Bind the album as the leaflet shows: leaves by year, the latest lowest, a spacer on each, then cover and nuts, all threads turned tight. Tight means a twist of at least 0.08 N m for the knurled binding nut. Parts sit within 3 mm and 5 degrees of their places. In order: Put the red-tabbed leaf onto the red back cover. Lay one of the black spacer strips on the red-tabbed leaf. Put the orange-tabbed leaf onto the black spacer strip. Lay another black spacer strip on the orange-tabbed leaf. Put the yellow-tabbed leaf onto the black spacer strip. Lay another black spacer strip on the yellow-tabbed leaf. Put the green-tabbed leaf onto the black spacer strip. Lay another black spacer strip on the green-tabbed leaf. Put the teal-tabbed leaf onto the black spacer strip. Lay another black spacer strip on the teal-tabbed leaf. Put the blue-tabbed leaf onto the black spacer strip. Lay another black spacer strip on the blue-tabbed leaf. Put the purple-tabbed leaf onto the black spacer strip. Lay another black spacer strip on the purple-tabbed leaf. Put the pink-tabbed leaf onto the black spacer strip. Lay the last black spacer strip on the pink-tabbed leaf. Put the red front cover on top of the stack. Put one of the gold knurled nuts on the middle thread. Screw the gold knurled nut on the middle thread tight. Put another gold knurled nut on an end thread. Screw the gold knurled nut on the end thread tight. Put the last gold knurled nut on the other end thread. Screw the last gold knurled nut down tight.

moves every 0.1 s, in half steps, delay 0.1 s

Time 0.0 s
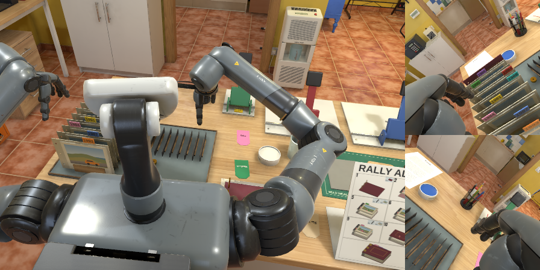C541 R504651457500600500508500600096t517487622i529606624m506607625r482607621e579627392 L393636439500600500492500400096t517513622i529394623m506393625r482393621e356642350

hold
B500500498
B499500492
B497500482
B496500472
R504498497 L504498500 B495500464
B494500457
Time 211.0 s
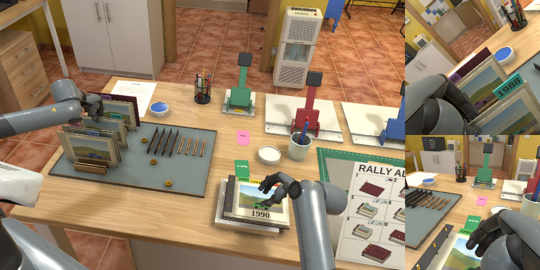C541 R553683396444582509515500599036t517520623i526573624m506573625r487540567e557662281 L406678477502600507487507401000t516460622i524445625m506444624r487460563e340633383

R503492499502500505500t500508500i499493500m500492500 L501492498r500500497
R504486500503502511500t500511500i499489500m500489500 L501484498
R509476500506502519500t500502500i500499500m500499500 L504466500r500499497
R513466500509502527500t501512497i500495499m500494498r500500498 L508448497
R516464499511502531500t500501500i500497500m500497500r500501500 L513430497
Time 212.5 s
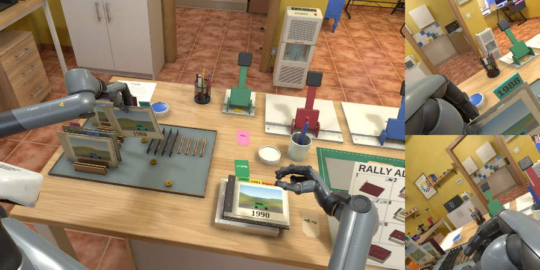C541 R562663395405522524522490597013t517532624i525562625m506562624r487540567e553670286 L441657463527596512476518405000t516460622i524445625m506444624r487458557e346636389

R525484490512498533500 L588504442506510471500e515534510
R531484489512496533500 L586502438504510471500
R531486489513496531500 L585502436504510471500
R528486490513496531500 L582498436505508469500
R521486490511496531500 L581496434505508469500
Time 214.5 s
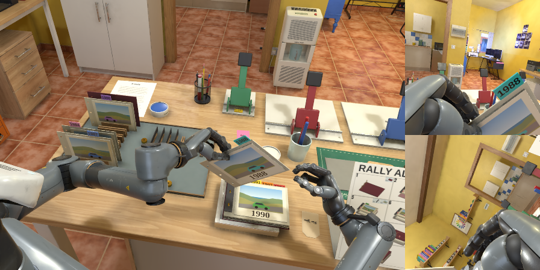C541 R571654390406472518523484596013t517532624i525562625m506562624r487540567e549675294 L519644400578562506488525404000t516460622i524445625m506444624r487458557e407668398

hold
R489498499 Lt506472486m500516491r500499499
R476494499500502500500
R462490500502504501500
R454486501502504501500
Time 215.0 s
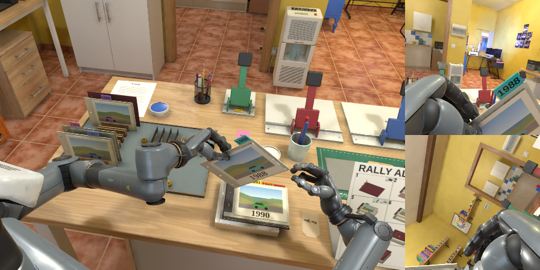C541 R569653391406472519524484596013t517532624i525562625m506562624r487540567e548677292 L520644400578562506489524404000t517460623i524445625m506445624r486457556e407668398

R459488501e484526478
R470492501499502502500e485522490
R486496502e491514495
hold
hold
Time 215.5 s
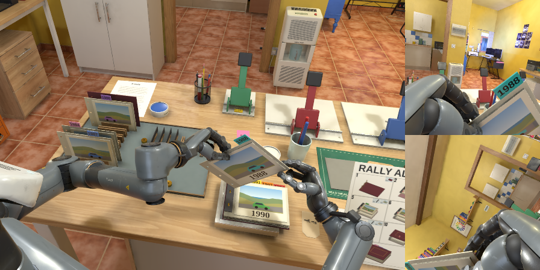C541 R560651391407471521526483595013t517532624i525562625m506562624r487540567e545683287 L519644400578562506489524404000t517460623i524445625m506445624r486457556e407668398

R500498500t500503500i500496500m500498501
Rt500505500i499494500m500496501
Rt500505500i499494500m500495500
Rt500505500i499493500m500494500
Rt500505500m500494500
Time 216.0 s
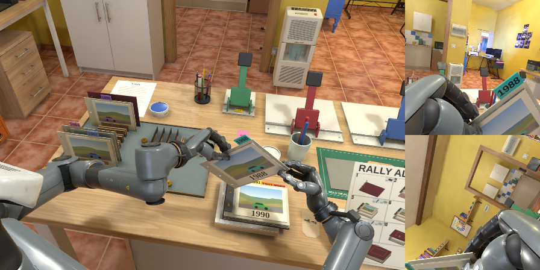C541 R560651391407471521526483595005t517536624i524557625m506558625r487540567e545683287 L519644400578562506489524404000t517460623i524445625m506445624r486457556e408668398

Rt500501500i500497499m500497500
Rt501513495i499492496m500495496r500500498
Rt503526489i499486494m500490494r500500497
Rt505534483i499482492m500486491r500500497 Lt503478490i499514494m500512494
Rt505532484r500500497 Lt501492497i500505498m500504498
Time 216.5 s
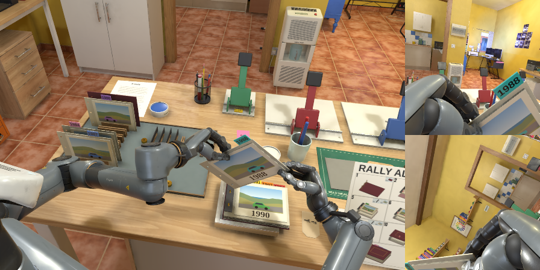C541 R560651391407471521526483595000t516538623i524554625m506554624r487540565e545683287 L519644400578562506488524404000t517460623i524445625m506445624r486457556e408668398

Rt505532484i498481492m500485492r500500497 Lt500501500i500499500m500499500
Ri498481491r500500497 Lt500501500i500499500
Rr500500497 Lt500501500i500498500m500498500
Lt500501500i500498500m500498500
Rr500501497 Lt500503500i500496500m500496500
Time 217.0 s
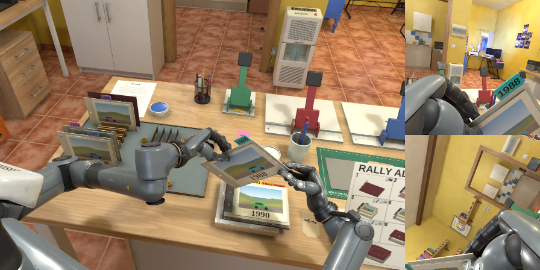C541 R560651391407471521527483595000t516539623i524554625m506554624r487540560e545683287 L519644400578562506489524404004t517463623i524442625m506442625r486457556e408668398

Lt501503500m500497500
hold
Rr500501498 Lt500501500
L497498501
L488490501502500501500
L477482502503504504500
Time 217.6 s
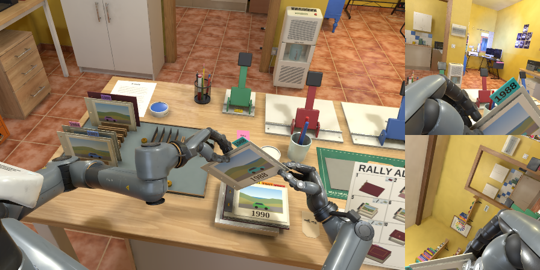C541 R560651391407471521526483595000t516539623i524554625m506554624r487542557e545683287 L519644400578562506489524404011t517466623i525439625m506439625r486457556e407668398

L475480505506514510500r500501502
L478484509511522517500t500501500r500501505
R505502496497502501500 L487488511513526518500t500502500r500501505
R513506493490504502500 L498496513514528521500r500501505e471468517
R519510485479506505500 L505502512514530521500r500501505e477466515
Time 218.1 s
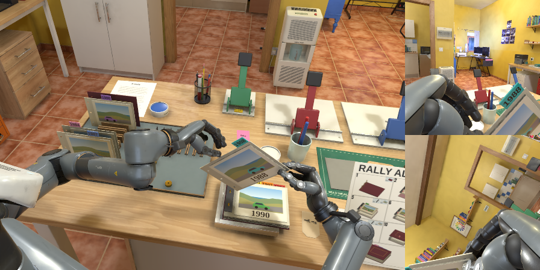C541 R560651391407471522527484595000t516539623i524554625m506554624r486542556e545683287 L514640401572569500472529408012t517467623i525439625m506439625r487458560e401664401

R523510478473508509500 L507504513514528521500r500501505
R522508475468510510500 L509506514515528519500
R520506474466512509500 L510506512515530519500t500500501
R519506476466512509500 L508506511513530518500
R519506476466512509500 L507506513515528519500
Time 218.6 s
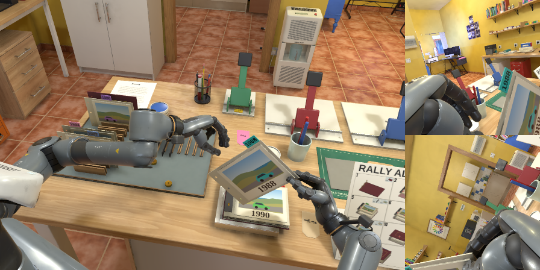C541 R566653387411472535534507594000t516539623i524554625m506554624r486542556e548679273 L515641404558581493446533423013t517468623i525439625m506439625r487460566e397655404

R519506476466510509500 L507506513516528517500
R519506476466510509500 L506506510517530515500
R518506478466512509500t507532483m500486492r500501500 L504506509517530515500
R515504479468512510500 L503506511515530514500
R513504480468514510500e511432456 L503506511516532513500
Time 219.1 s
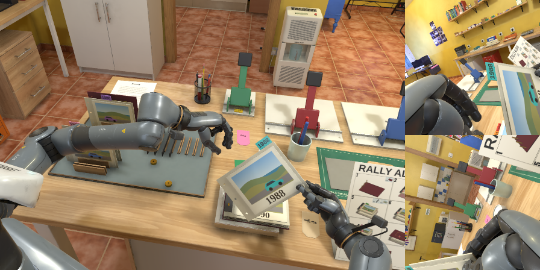C541 R572655380419479554542542580000t516539623i524554625m506554624r486542556e552667258 L517643407541591492420532449013t517468624i525439625m506439625r487460567e397648406

R512504481468514510500 L502506510518532514500
R511504483468514510500 L502506510519530512500
R508504484468516510500 L502506510517530511500
R505504487468516510500 L503510508517532511500
R504504488469518511500 L503512511519532512500
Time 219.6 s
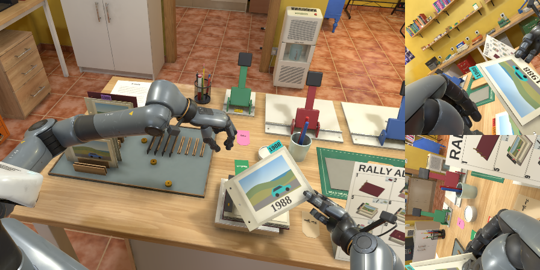C541 R575657376428489568546566560000t517539623i524554625m506554624r486543556e554648248 L517645409530595496407528477013t517468624i525439625m506439625r487460567e399642407

R500504491471520512500 L506516514519530512500
R496506494471520512500 L508518515519530512500
R496508498473520513500 L511522514519530512500
R495512502474522516500 L511524517520530513500
R494522508476524517500e495452513 L515526519521530511500
